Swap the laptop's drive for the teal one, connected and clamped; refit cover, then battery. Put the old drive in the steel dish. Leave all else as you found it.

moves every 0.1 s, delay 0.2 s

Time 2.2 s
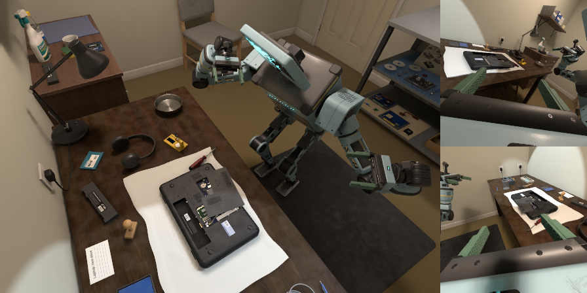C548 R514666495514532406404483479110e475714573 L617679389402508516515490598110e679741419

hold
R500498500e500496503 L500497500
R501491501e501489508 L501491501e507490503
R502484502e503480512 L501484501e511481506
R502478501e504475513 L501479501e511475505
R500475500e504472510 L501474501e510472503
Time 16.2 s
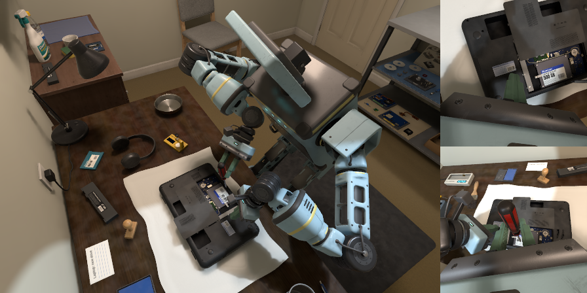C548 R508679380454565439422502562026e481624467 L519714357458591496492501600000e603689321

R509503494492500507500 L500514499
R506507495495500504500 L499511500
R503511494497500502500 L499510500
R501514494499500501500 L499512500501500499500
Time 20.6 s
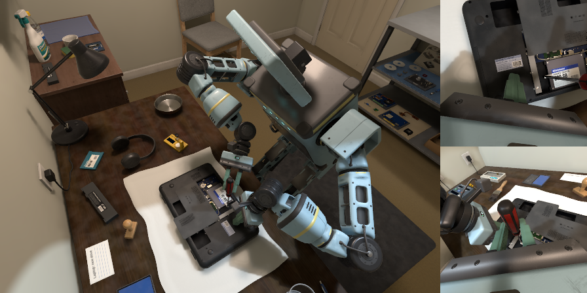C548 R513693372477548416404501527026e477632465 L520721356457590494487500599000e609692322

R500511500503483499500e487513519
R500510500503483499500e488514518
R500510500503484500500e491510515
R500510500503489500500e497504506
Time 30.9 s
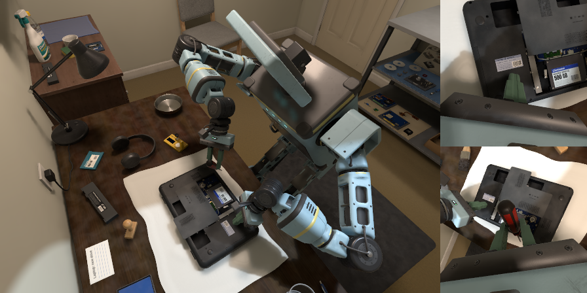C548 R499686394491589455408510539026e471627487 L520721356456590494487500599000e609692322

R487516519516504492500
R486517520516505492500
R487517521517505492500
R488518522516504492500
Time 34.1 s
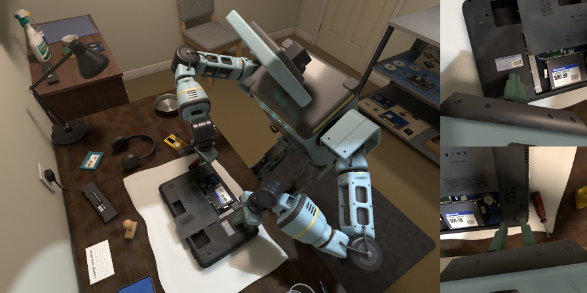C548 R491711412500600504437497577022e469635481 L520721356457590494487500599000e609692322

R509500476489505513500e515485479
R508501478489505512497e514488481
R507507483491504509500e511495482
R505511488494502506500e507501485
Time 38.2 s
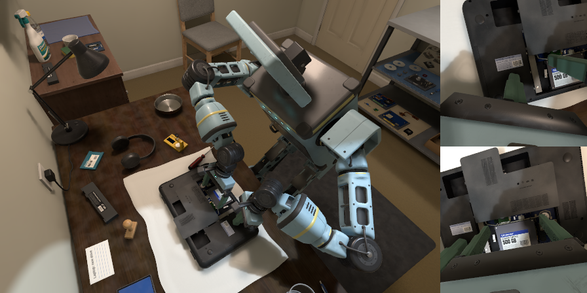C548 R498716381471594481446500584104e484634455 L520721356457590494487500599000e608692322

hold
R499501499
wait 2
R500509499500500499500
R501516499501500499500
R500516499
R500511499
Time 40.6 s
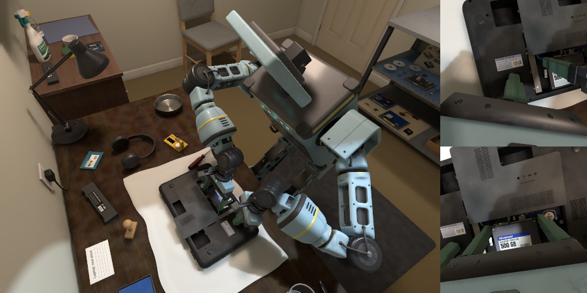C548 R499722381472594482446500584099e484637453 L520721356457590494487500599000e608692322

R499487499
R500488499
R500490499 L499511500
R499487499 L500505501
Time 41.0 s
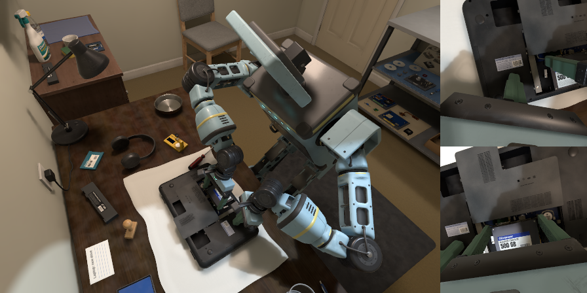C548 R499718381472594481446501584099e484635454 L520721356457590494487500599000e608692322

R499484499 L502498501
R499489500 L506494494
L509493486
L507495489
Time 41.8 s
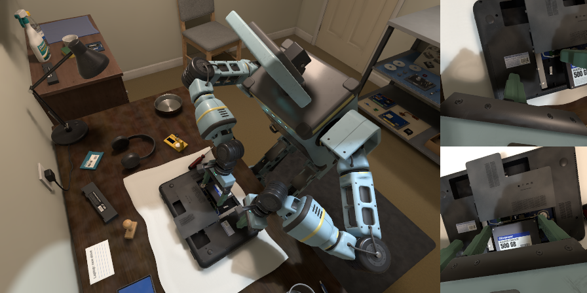C548 R498712380472594482446501584099e484632456 L524719352458591495487500599000e613690321

hold
R501500500
R501499500
R501499501
hold
R500500500
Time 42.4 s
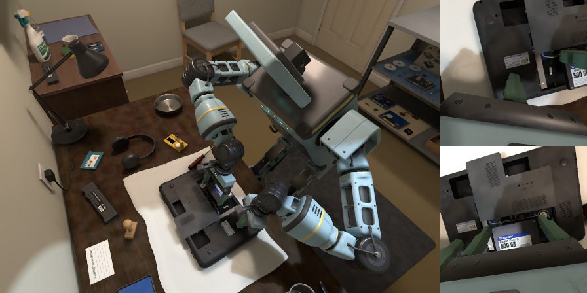C548 R499712380472594482446501584099e484632456 L523719352458591495487500599000e612690321

hold
R498494506500501500500
R493482518500503501500
R488479530499505501500e492479527
R484488539499507501500
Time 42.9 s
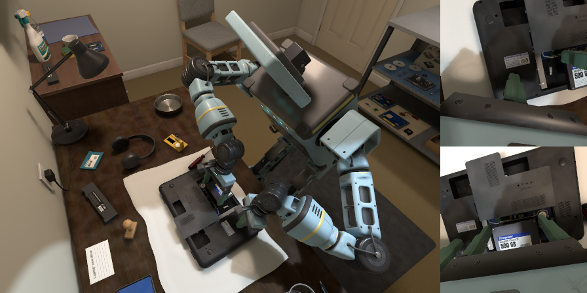C548 R498711382472594482447501585099e484631457 L523719352458591495487500599000e612690321

R482497544500507501500e482495537
R480500548500507501500e479504541
R480500550500508502500e481504544
R480500550500508502500e481510547
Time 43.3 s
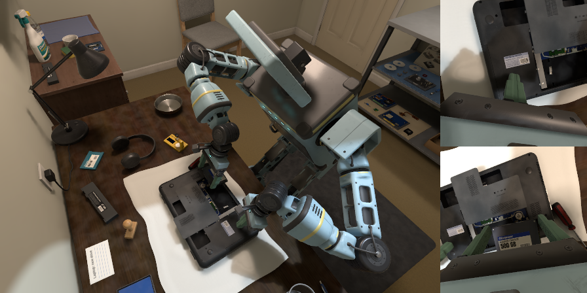C548 R492705397468593483455501589099e478625471 L524719352458591495487500599000e613690321

R480499549500507501500e484510550
R480500550500507501500e489508551
R480500550500507502500e491514552
R480500549500507502500e494516554
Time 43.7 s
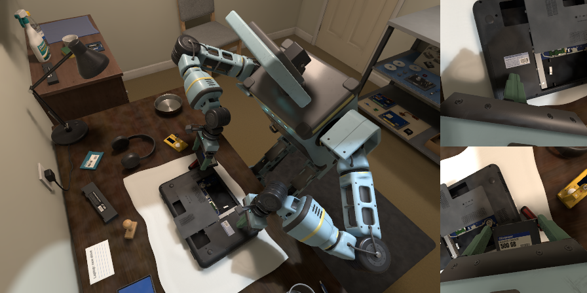C548 R482705419465592486465501594099e469628492 L523719352458591495487500599000e613690321

R480500549500508502500e498518555
R480499550501508502500e502522556
R480499550501507501500e509518556
R480500549500507501500e514520556 L500500500
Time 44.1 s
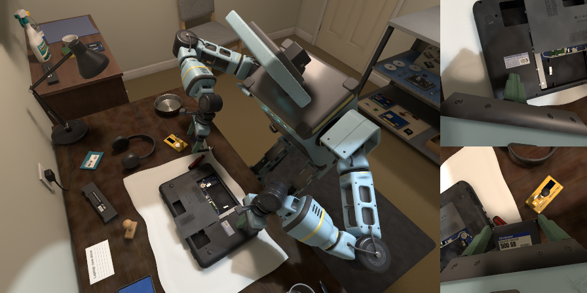C548 R473705441460591489476501597099e467635516 L523719352458591495487500599000e613690321

R480500549500508502500e517526555
R480500550500508502500e523525553
R480499549500507502500e528522550
R480499549500507502500e532522547
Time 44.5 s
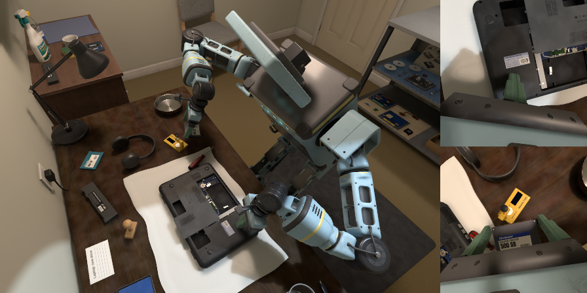C548 R464705463458590494487500599099e472645542 L523719352458591495487500599000e613690321

R480500549501507502500e533524542
R480500550501508502500
R480499550501508502500
R479499550501507502500
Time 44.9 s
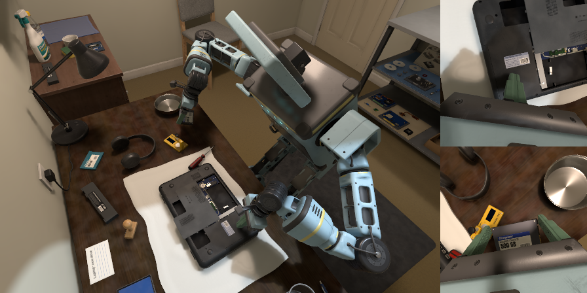C548 R454705485455589499498500600099e485655563 L523719352458591495487500599000e613690321

R480500549500507502500
R480500548500508502500
R482502545501508501500
R484508539501506501500
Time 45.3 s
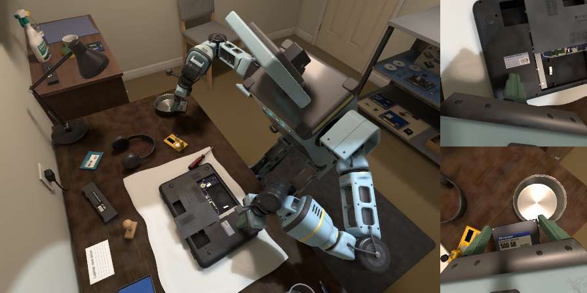C548 R445705508453588504509500600099e501665576 L523719352458591495487500599000e612690320

R489510528500504502500
R495505514500503501500
R498501504
hold
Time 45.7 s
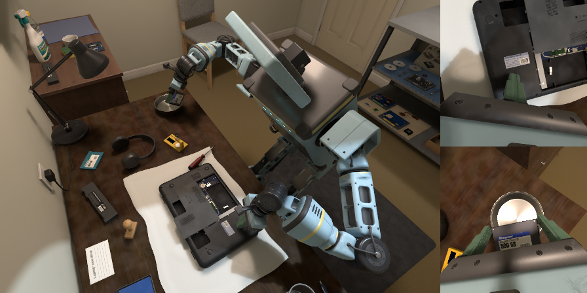C548 R438708525452587509518500598099e511669581 L523719352458591495487500599000e612690320

hold
hold
R487505502
R474510503500499501500
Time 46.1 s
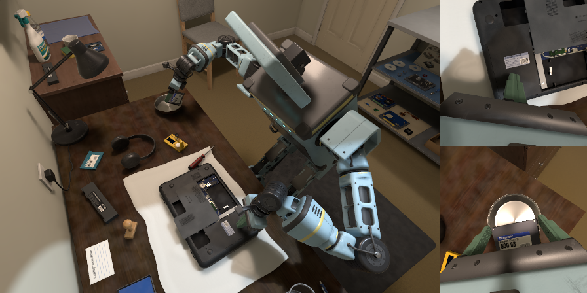C548 R437708526452587510519499598099e511669581 L523719352458591495487500599000e612690321

R474514503
R481517503
R490518502
R497519500
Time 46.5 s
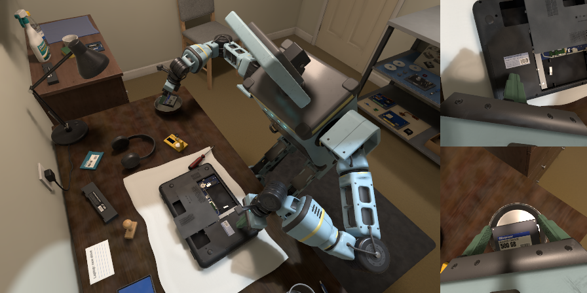C548 R428713527451587510519499598099e507667579 L523719352458591495487500599000e612690321

R500515499
R501510500
R501505500
R500502500500500500510
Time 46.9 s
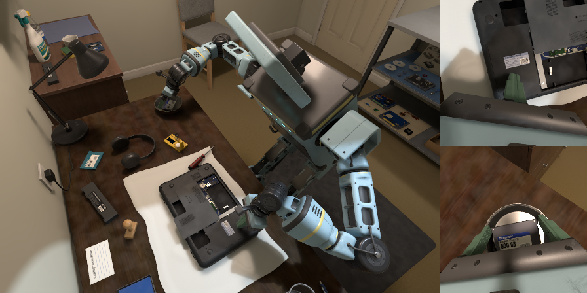C548 R426720527451586510519499598099e506666578 L523719352458591495487500599000e612690321

R500500500500500500505
hold
hold
hold
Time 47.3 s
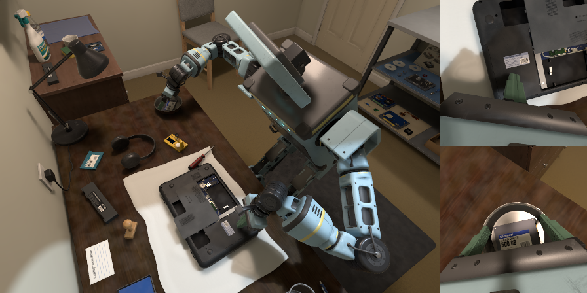C548 R427721527451586510519499598104e506666578 L523719352458591495487500599000e612690321

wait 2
R499479500e501502500 L500489500
R499459498e499502499 L500478500
R498457490e490498494 L500473500
R496467480501500500503 L500475500
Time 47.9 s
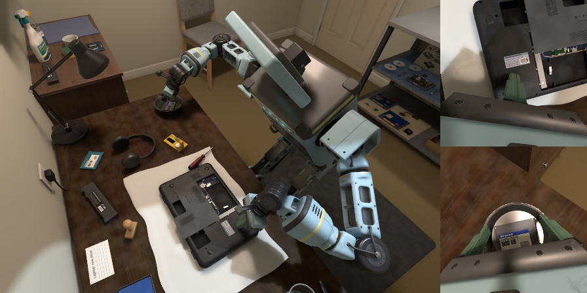C548 R426717527451586510518499598104e506667578 L523717352458591495487500599000e612689320

R493480470500499499500 L500475500
R491491462500499498500 L500476500
R490497456500498498500 L500485500
R489499452499498498500
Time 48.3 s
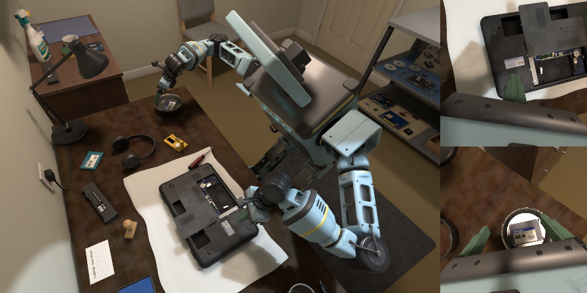C548 R425703519451587509518499598107e499663574 L524706352458591495487500599000e609685319

R487500451499498498500
R484500453500498498503 L500500500
R479500456
R476500458499498499500
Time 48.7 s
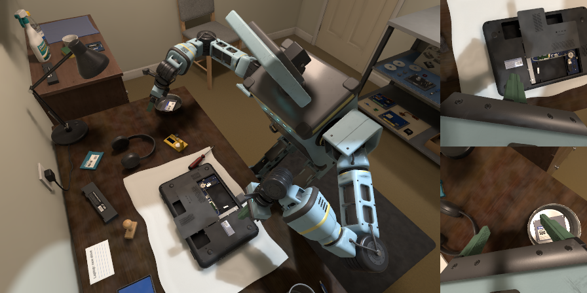C548 R420702498454588508515499599107e484655561 L524702352458591495487500599000e607683319

R472500460499498498500e477489460
R469499463e479488457
R465499465500498499500
R463500467
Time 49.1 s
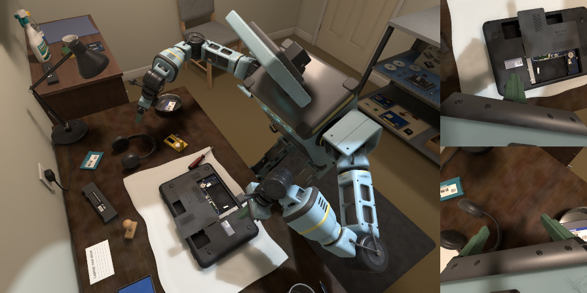C548 R410702479456590506513499599110e472650543 L524702352458591495487500599000e607683319

R461499468499498499500
R461499468499498499500
R465499472500499499500
R470499476500499499500
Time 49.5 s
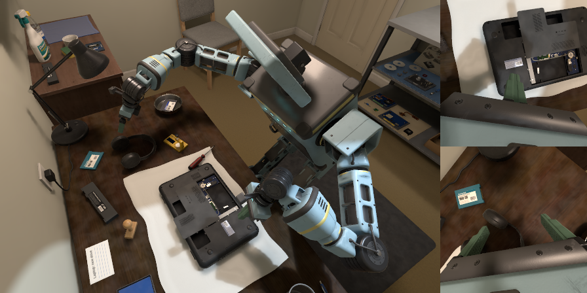C548 R394701464458591505510500599110e464648522 L524702352458591495487500599000e607683319

R475499480
R485499489
hold
hold
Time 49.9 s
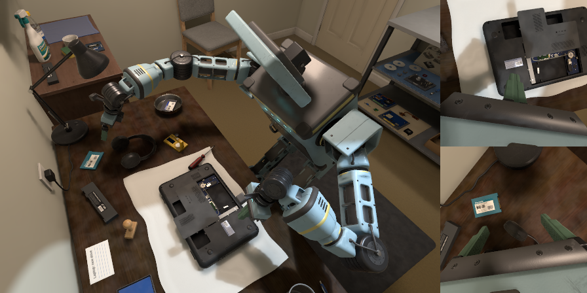C548 R381701452460592504509500600110e462651500 L524702352458591495487500599000e607683319

L500500500
hold
hold
B505500500
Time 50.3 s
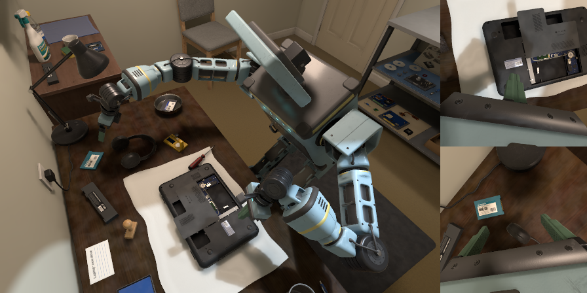C548 R380701451460591504509500600110e462651498 L523702352458591495487500599000e607683319

B517500500
B532500500
B546499500
B553499500
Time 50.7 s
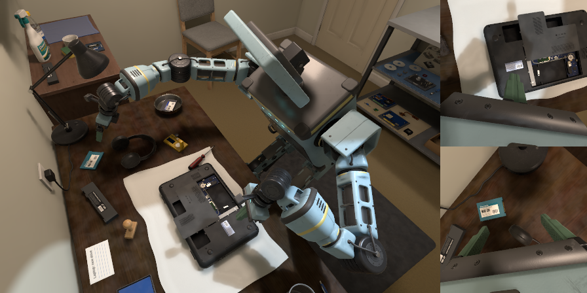C548 R377700449459591503509500600110e460651496 L520701350458590494487500599000e605683317

B553500500
B546500500
B534500500
B518500500
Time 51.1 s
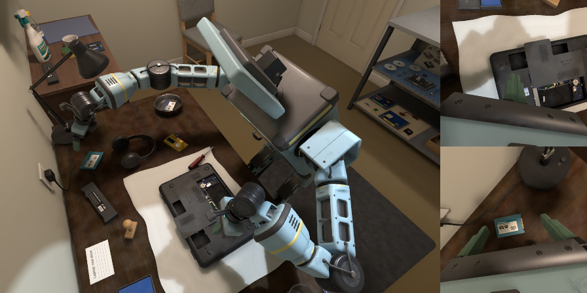C548 R357701437460591504509500600110e442651485 L500702338458591495487500599000e586683306

hold
hold
hold
R499501499
